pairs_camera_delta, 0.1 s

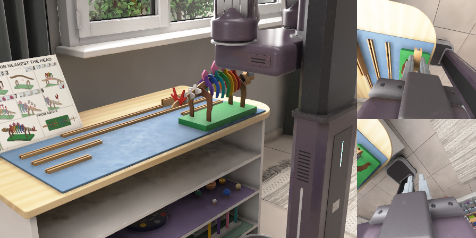R 533 -303 1752, 2 95 31, 95 -11 29, 16. L 288 -190 1799, 2 95 31, 72 21 -67, 17. Base. Camera 1280, -2 -95 -31

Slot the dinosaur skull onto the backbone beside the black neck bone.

R: position x=+0 y=+0 z=+0 | L: position x=+1 y=+3 z=+1 grip=-17 | base forward=+0 left=+0 turn_left=+0.0
